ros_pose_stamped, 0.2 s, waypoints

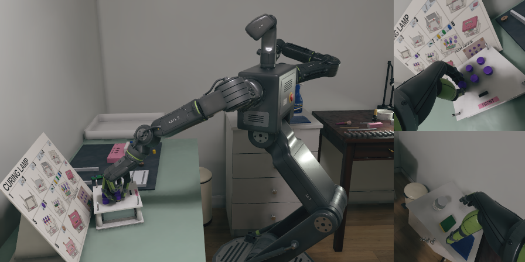R 219 -565 259, 2 -1 -100, 74 -67 2, 96, tips 15 -12 123, 21 106 124, 4 106 125, -13 107 122, -28 104 102. L 284 681 88, 1 0 -100, -72 -69 -1, 14, tips 14 -33 125, 23 -63 126, 6 -60 125, -10 -43 56, -22 -42 51. Base. Camera -469 1526 661, 45 -84 -31, -88 -47 -2
right_pose: {position: {x: 0.2193, y: -0.5645, z: 0.2587}, orientation: {x: 0.913, y: 0.408, z: 0.007, w: 0.009}}
right_gripper: {position: 0.0960}
right_thumb: {thumb_x: 0.0150, thumb_y: -0.0121, thumb_z: 0.1231}
right_index: {index_x: 0.0211, index_y: 0.1057, index_z: 0.1242}
right_middle: {middle_x: 0.0040, middle_y: 0.1063, middle_z: 0.1253}
right_ring: {ring_x: -0.0125, ring_y: 0.1067, ring_z: 0.1216}
right_little: {little_x: -0.0282, little_y: 0.1044, little_z: 0.1022}
left_pose: {position: {x: 0.2841, y: 0.6806, z: 0.0875}, orientation: {x: -0.920, y: 0.392, z: -0.003, w: 0.002}}
left_gripper: {position: 0.0136}
left_thumb: {thumb_x: 0.0142, thumb_y: -0.0331, thumb_z: 0.1246}
left_index: {index_x: 0.0233, index_y: -0.0631, index_z: 0.1257}
left_middle: {middle_x: 0.0057, middle_y: -0.0603, middle_z: 0.1249}
left_ring: {ring_x: -0.0097, ring_y: -0.0435, ring_z: 0.0555}
left_little: {little_x: -0.0220, little_y: -0.0417, little_z: 0.0507}
base: {forward: 0.0000, left: 0.0000, turn_left: 0.000}

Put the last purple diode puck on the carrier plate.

right_pose: {position: {x: 0.2192, y: -0.5646, z: 0.2587}, orientation: {x: 0.913, y: 0.408, z: 0.007, w: 0.008}}
right_thumb: {thumb_x: 0.0149, thumb_y: -0.0120, thumb_z: 0.1231}
right_index: {index_x: 0.0211, index_y: 0.1056, index_z: 0.1243}
right_ring: {ring_x: -0.0126, ring_y: 0.1067, ring_z: 0.1216}
left_pose: {position: {x: 0.2838, y: 0.6805, z: 0.0827}, orientation: {x: -0.920, y: 0.392, z: -0.002, w: 0.002}}
left_gripper: {position: 0.0000}
left_thumb: {thumb_x: 0.0158, thumb_y: -0.0446, thumb_z: 0.1214}
left_index: {index_x: 0.0219, index_y: -0.0547, index_z: 0.1230}
left_middle: {middle_x: 0.0057, middle_y: -0.0575, middle_z: 0.1232}
left_ring: {ring_x: -0.0098, ring_y: -0.0437, ring_z: 0.0553}
left_little: {little_x: -0.0216, little_y: -0.0416, little_z: 0.0508}
base: {forward: -0.0001, left: 0.0000, turn_left: 0.000}
